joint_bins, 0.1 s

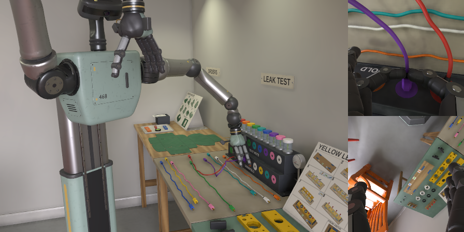R joints 160 21 -131 100 -77 61 61, 454 -168 586, 0 0 -100, 0 100 0, 126, tips 0 -75 145, 23 74 147, 0 74 147, -23 74 147. L joints 77 98 -123 84 -36 11 42, 280 673 45, 17 -5 -98, -78 60 -17, 1, tips 0 12 128, 23 -77 145, 0 -7 130, -23 -84 143. Torso joints 839. Base. Camera 1112 -753 628, -66 73 -20, 75 66 -4

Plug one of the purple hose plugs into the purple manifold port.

128 128 128 128 128 128 128 255 128 128 128 128 128 128 128 128 128 128 128 128 127 131 128 133 129 125 128 0 128 128 128 128 128 128 128 128 128 128 128 128 128 128 128 128
